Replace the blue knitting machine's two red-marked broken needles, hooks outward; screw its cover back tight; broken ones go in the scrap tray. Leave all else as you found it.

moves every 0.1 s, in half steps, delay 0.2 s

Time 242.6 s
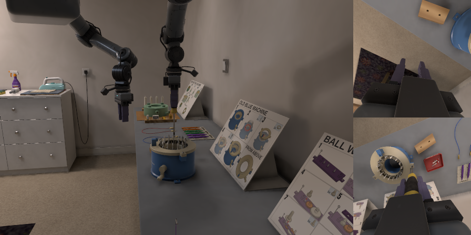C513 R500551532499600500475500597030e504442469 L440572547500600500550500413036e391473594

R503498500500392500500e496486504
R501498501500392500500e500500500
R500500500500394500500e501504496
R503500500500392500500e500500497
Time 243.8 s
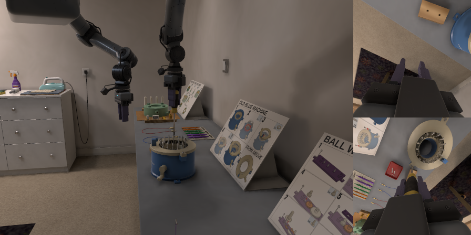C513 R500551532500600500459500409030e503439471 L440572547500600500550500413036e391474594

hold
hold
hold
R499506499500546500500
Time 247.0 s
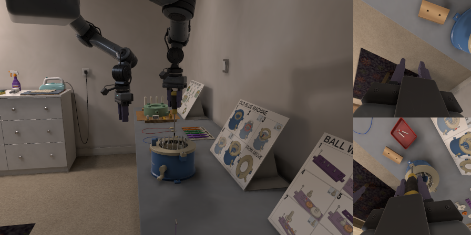C513 R500551533500600501597501475030e505455465 L440572547500600500550500413036e391473594

R497498497501392499500
R497500497501392499500e503468508
R500500500500392500500
R499498501500392500500
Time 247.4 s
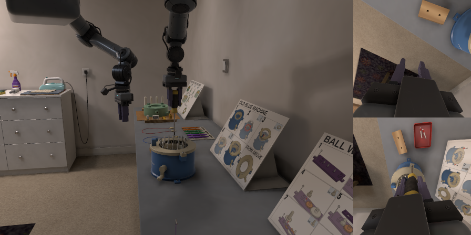C513 R500551532500600501585500553030e505449466 L440572547500600500550500413036e391473594

R500498497501392499500
R498500496501392499500
R501500499500392500500
R501498501500392500500
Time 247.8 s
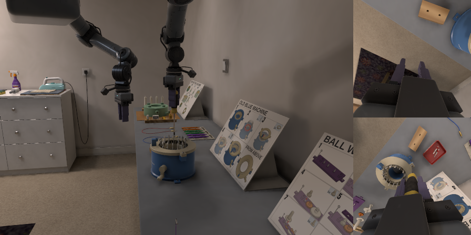C513 R499551532500600501517499599030e505443468 L440572547500600500550500413036e391473594

R503498500500392500500e494482506
R500500497501392499500e500490500
R500500497501392499500e501496499
R503500500500392500500e499500501
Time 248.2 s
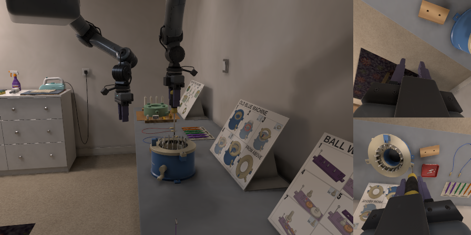C513 R500551532499600500438499578030e503438470 L440572547500600500550500413036e391473594

R501500501500392500500e500504500
R500500500501392499500e501500501
R501500499501392499500e503500500
R504498501500392500500e500502500
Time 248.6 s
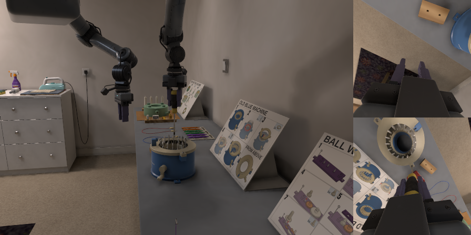C513 R500551532499600500400499507030e503438470 L440572547500600500550500413036e391473594

R503498500500392500500e501502501
R501500501500392500500e499500499
R501502501500396500500e499504499
R500506503500422500500
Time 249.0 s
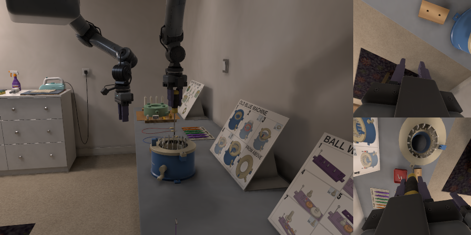C513 R500551532500600501428500430030e504439470 L440572547500600500550500413036e391473594

R501512501500452500500
R500510500500476500500
hold
hold
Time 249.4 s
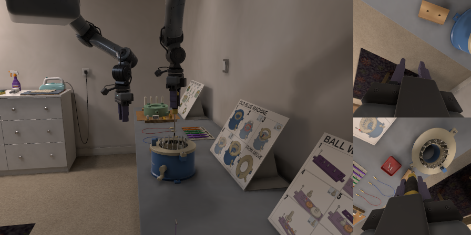C513 R501552532499600500472500404030e502439472 L440572547500600500550500413036e391473594

R500506497500546500500
R498506496500592500500
R497506497500606500500
R497506497500608500500
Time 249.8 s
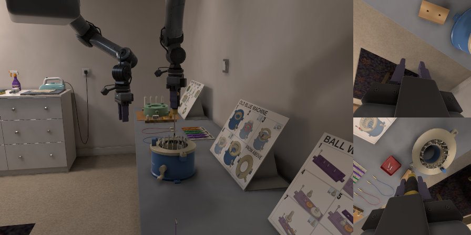C513 R501552532499600500452500412030e504441470 L440572547500600500550500413036e391473594

R499506499499608501500
R500506497500608503500
R497506497501608501500
R496504499500608500500
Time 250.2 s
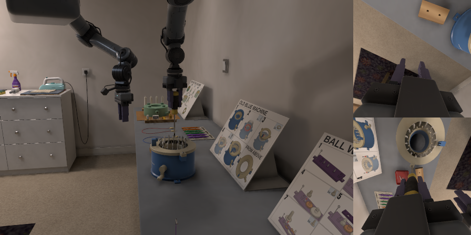C513 R500552532500600500403500474030e505449467 L440572547500600500550500413036e391473594

R496504499500608500500
R500504500500610503500
R500504500500610503500
R497504500500608500500
